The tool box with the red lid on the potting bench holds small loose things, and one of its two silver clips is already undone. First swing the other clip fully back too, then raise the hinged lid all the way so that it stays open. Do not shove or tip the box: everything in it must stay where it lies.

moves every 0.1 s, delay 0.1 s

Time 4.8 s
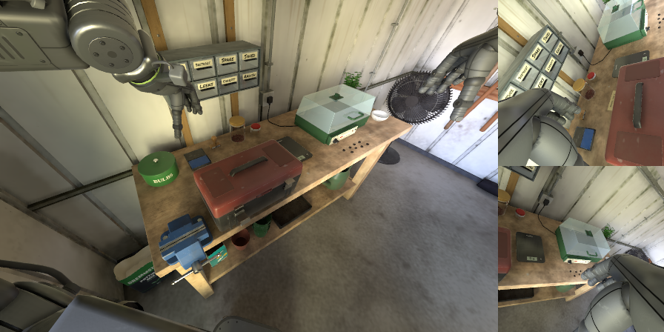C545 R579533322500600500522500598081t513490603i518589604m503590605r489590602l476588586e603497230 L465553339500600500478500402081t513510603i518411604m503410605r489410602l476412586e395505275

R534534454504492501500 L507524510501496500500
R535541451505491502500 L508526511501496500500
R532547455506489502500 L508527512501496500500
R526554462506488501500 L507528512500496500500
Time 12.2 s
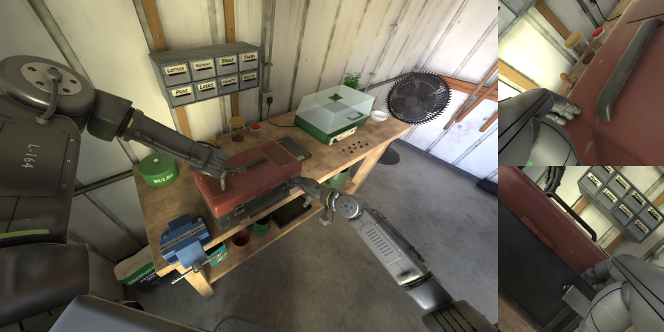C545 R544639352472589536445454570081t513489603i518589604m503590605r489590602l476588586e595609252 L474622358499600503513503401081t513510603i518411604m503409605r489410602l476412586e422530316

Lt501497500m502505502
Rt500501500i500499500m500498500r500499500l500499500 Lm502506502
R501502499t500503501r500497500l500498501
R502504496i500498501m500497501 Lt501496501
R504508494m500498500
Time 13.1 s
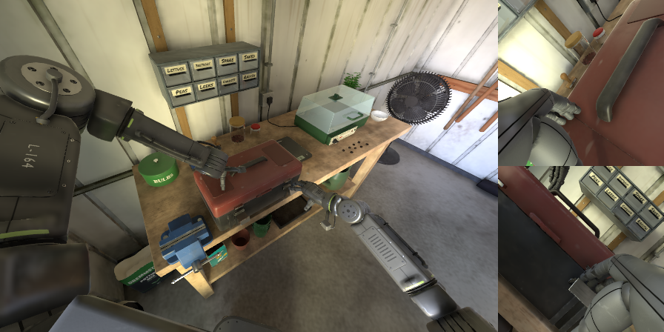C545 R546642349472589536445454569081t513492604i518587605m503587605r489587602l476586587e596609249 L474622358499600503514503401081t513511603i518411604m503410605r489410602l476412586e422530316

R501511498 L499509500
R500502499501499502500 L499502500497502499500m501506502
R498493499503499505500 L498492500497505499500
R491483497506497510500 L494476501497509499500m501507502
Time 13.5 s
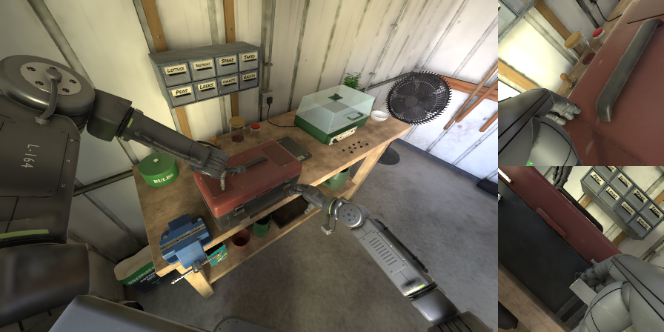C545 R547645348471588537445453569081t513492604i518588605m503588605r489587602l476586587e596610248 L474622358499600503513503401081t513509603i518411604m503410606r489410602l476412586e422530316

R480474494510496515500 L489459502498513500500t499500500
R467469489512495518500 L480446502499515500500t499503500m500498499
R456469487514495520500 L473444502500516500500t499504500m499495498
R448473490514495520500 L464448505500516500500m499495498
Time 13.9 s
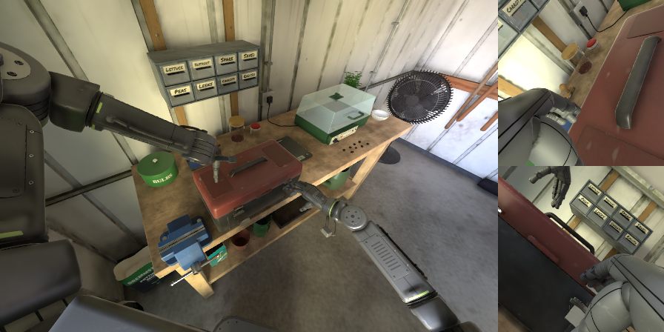C545 R540637345456579543451438561081t513492604i518586605m503587605r489587602l476586587e594612243 L470610358500600501499501400081t513509604i518411604m504415607r489410602l476412586e415523309

R443478494514495520500 L459454509500515500500
R444484499514495520500 L453460512499514500500
R447490503514495521500 L450465513499513500500
R457495506513495519500 L453471511500512500500
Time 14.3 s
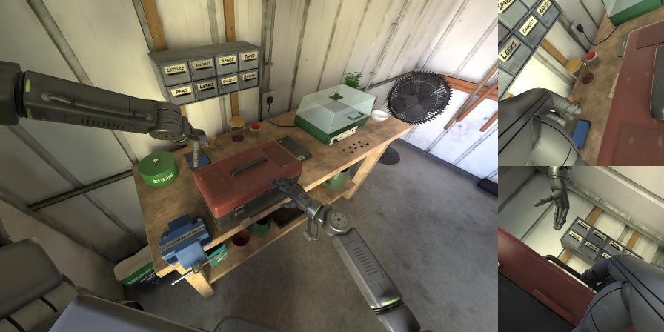C545 R522630344438559551463420548081t513492604i518586605m503587605r489587602l476586587e580621241 L457595362500600500483500401081t513510603i518411604m503411605r489410602l476412586e402517297

R467499509511496517500 L458477509500510500500
R477501511508497512500 L467484507500508501500
R484501514 L475489505500506501500
R490500513 L485493503
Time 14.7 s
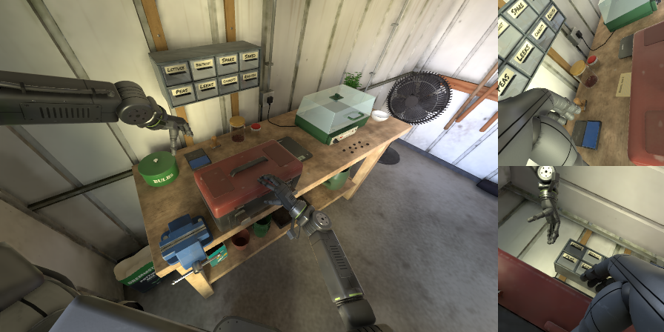C545 R511629348426541553476410536081t513492604i518586605m503587605r489587602l476586587e562626244 L444588365501600500472500404081t513510603i518411604m503411605r489410602l476412586e393519288

R494499511
R496499506
hold
hold
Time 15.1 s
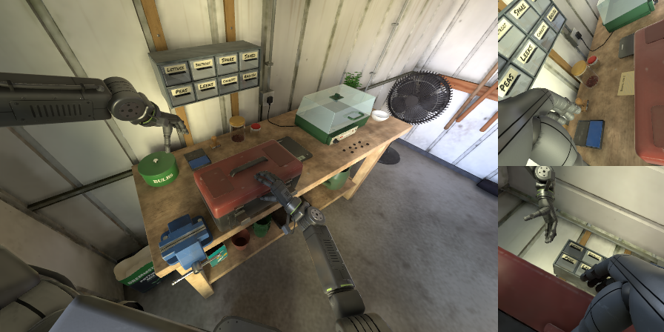C545 R508629351425540553477409536081t513492604i518586605m503587605r489587602l476586587e557625248 L441587366500600500470500405081t513510603i518411604m503411605r489410602l476412586e390521285

hold
hold
hold
R500494500498500498500
R500487501496501497500
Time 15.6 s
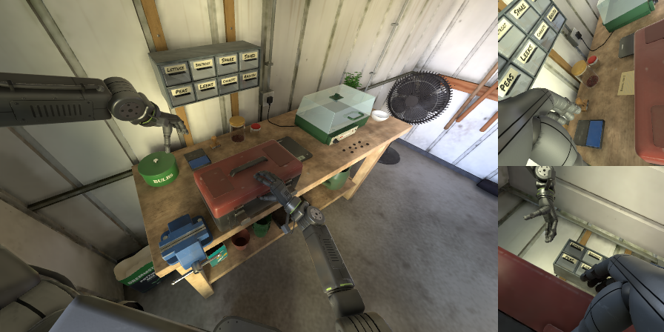C545 R508629351425540553477409536081t513491604i518586605m503587605r489587602l476586587e557624249 L441587366500600500470500405081t513510603i518411604m503411605r489410602l476412586e390521286

R499480502493502495500t499502501e525496504
R498475503491502493500t499504501
R496469506488503490500t499506502
R494465508486504487500t499508502
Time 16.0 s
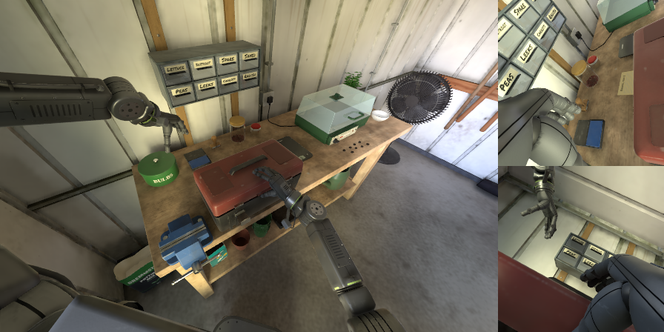C545 R507623352429549551472414544081t513488602i518586605m503587605r489587602l476586587e564623250 L441586366500600500470500405081t513510603i518411604m503411605r489410602l476412586e390521285

R493465509487504487500t499508503e558455541
R493466509488504488500t500509502e530466535
R491467511488504489500e498483527
R488466515486506486500t499507502
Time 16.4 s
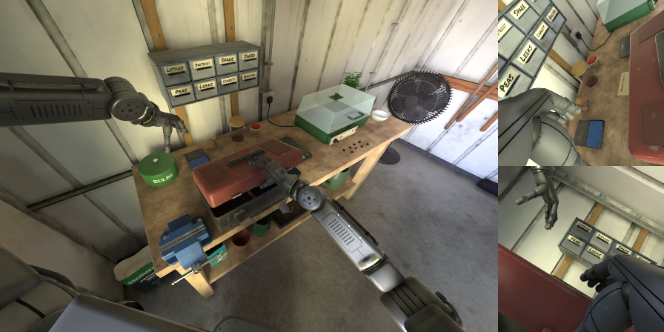C545 R505614355439566545462427557081t513492604i518586605m503587605r489587602l476586587e581612261 L441587366500600500470500405081t513510603i518411604m503411605r489410602l476412586e390521285

R487465519485507484500
R486464522485507483500
R485464524487507483500
R483465525492506485500t501505501
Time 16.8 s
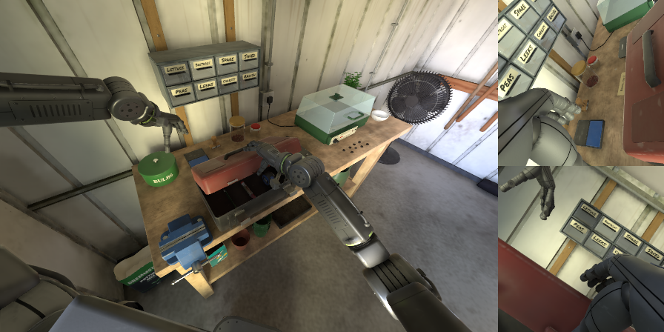C545 R501603361455581536455444570081t512493604i518586605m503587605r489587602l476586587e574607271 L441586366500600500470500405081t513510603i518411604m503411605r489410602l476412586e390521286

R482466526496506487500t501504501
R481467526499505489500
R480470527501505490500t501503501
R480475527501504491500e475460528
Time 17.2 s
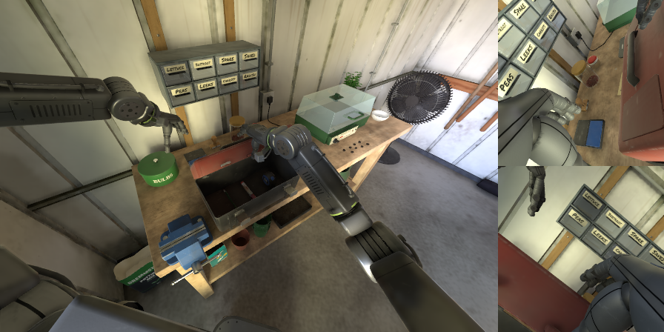C545 R496593370470589534452455575080t512494605i518586605m503587605r489587602l476586587e565596284 L441586366500600500470500405081t513510603i518411604m503411605r489410602l476412586e390521285

R479482528501504491500t501502500e477457526
R479490530500503491500t501501500e478452524
R479496531500503492500t501500500e474452521
R480501531500503493500t501499500e470454517
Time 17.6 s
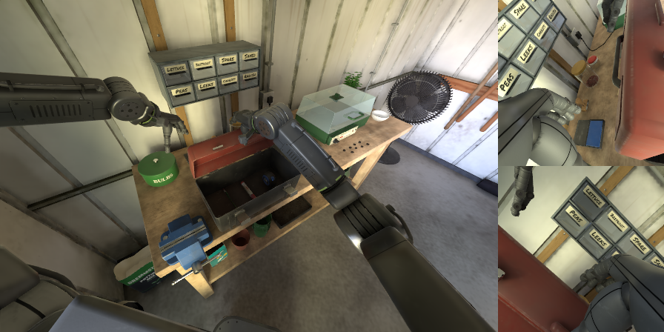C545 R489588380480592535451460577079t513495605i518586605m503587605r489587602l476586587e558583292 L441587365500600500470500405081t513510603i518411604m503411605r489410602l476412586e390521285

R483504527500502494500t500499500e467461512
R487505522500502495500t500498499e468468507
R491501514e475476504
R497492505502501499500e492483502 L500499500
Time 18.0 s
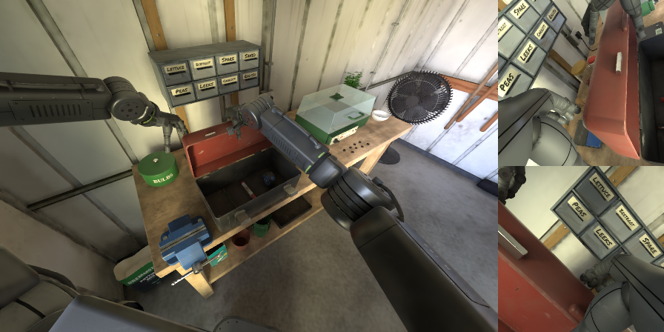C545 R484589389488593534450464579080t513494604i518586605m503587605r489587602l476586587e547568297 L441586365500600500470500405081t513510603i517410604m503411605r489410602l476412586e391521285

R503480496504500501500e511485503 L498500503
R509469487506500503500t499499500e529486503 L493502510
R514463478507500505500e544485501 L489504518
R521462467508500506500 L483508527
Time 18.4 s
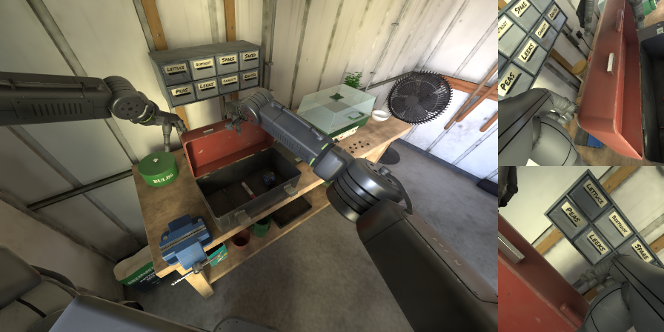C545 R484583388487591539451460577081t513492604i518586605m503587605r489587602l476586587e550564298 L440587368500600500470500405081t513510603i517410604m503411605r489410602l476412586e391521286

R527467456509500507500 L480511532
R533475448509500506500 L478514533
R536483443508499506500 L480515531i501501501
R538490440507499505500e557527474 L483514525
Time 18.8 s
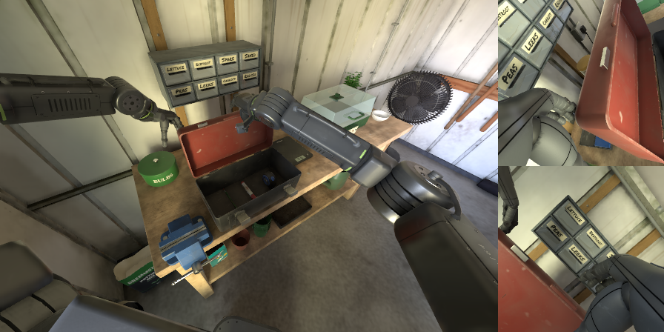C545 R492572376481586548454449573081t513492604i518586605m503587605r489587602l476586587e569564296 L433590378500600499470500405081t513510603i517410604m503411605r489410602l476412586e393524290

R537494441506499504500e551526472 L487513519i501502501
R532497448505500503500e542521474 L490511513i501502501
R525499459503500503500 L491506508
R515500475 L489496501
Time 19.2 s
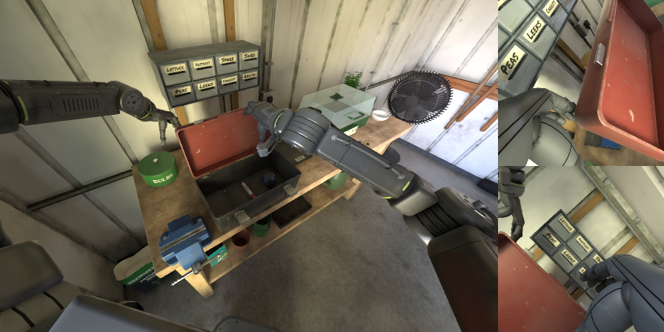C545 R503570358477581554456442569081t513492604i518586605m503587605r489587602l476586587e586572287 L428595385500600500470500405081t513510603i517411604m503411605r489410602l476412586e395528295

R508500487 L484485492
R503500495500500500500 L476476479i500499500
L472472465
L473472452
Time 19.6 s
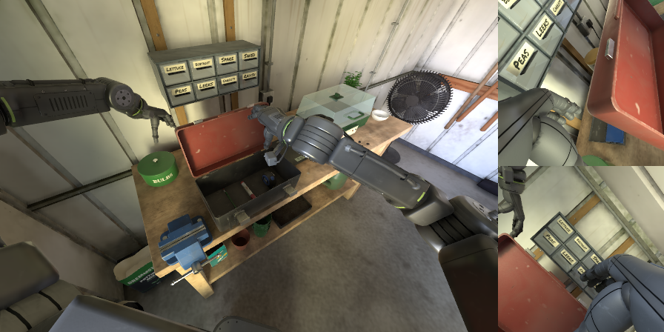C545 R505570354476581554457441568081t513492604i518586605m503587605r489587602l476586587e590574284 L422590382500600500470500405081t513510603i518412605m503411605r489410602l476412586e392529292

L478475446
L485481450
R502499499 L492487460
L497493475
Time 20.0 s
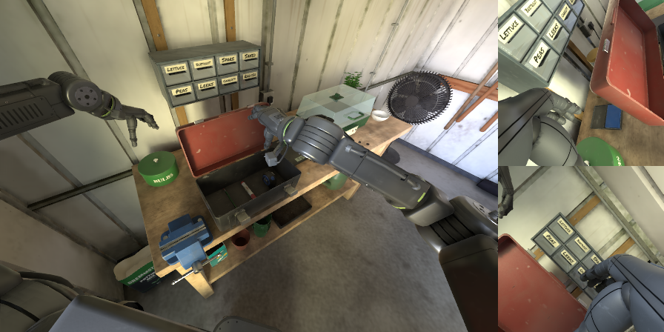C545 R505570354476580554457441568081t513492604i518586605m503587605r489587602l476586587e591574284 L415583368500600501470501405081t513510603i518412605m503411605r489410602l476412586e380536277

hold
hold
hold
hold
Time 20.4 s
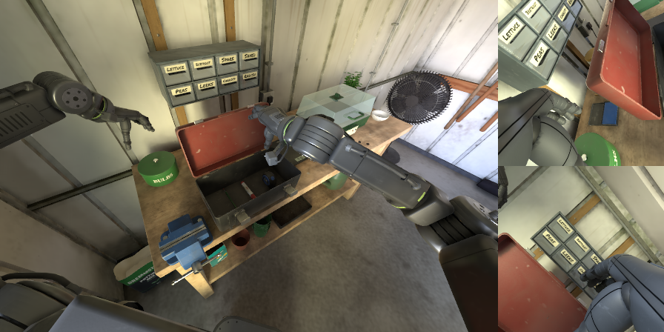C545 R506570355476581554457441568081t513492604i518586605m503587605r489587602l476586587e591574284 L414582363500600500470500405081t513510603i518412605m503411605r489410602l476412586e377543272

hold
hold
hold
R502500498 L501499497
hold
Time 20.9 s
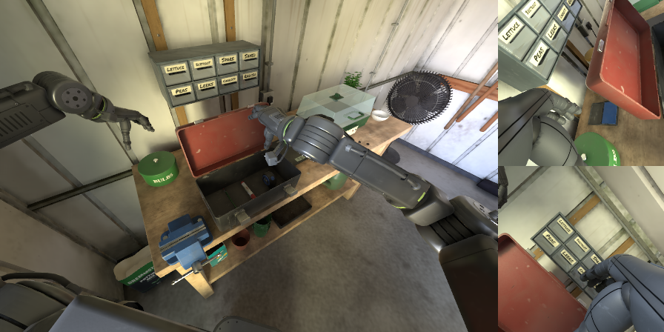C545 R506570355476581554457441568081t513492604i518586605m503587605r489587602l476586587e591574284 L414582363500600500470500405081t513510603i518412605m503411605r489410602l476412586e377543273

hold
R501499498
hold
hold
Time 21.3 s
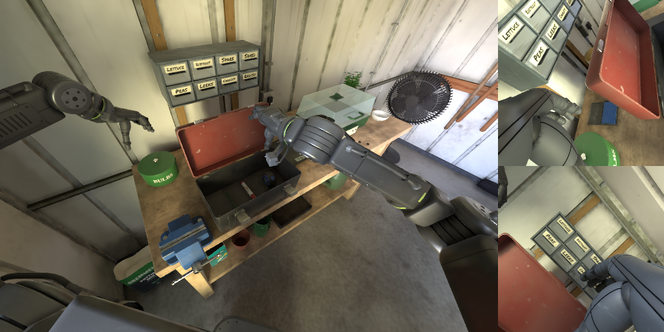C545 R506570354476581554457441568081t513492604i518586605m503587605r489587602l476586587e591574284 L414582363500600500470500405081t513510603i518412605m503411605r489410602l476412586e377543272

hold
hold
hold
hold
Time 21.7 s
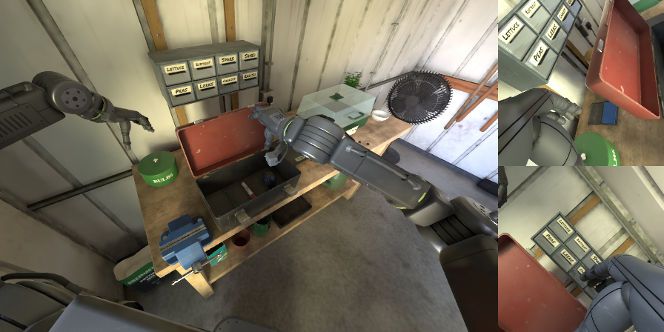C545 R506570354476581554457441568081t513492604i518586605m503587605r489587602l476586587e591574284 L414582363500600500470500405081t513510603i518412605m503411605r489410602l476412586e377543272

hold
hold
hold
hold
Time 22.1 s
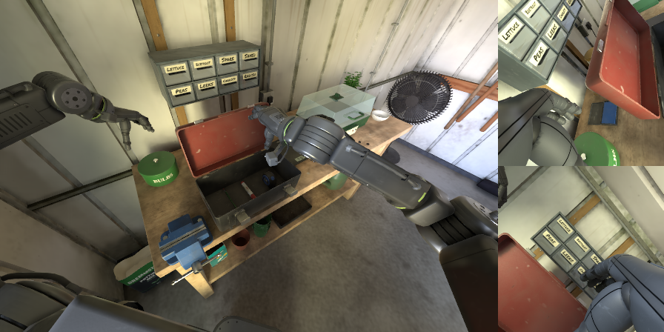C545 R506570354476581554457441568081t513492604i518586605m503587605r489587602l476586587e591574284 L414582363500600500470500405081t513510603i518412605m503411605r489410602l476412586e377543272

done
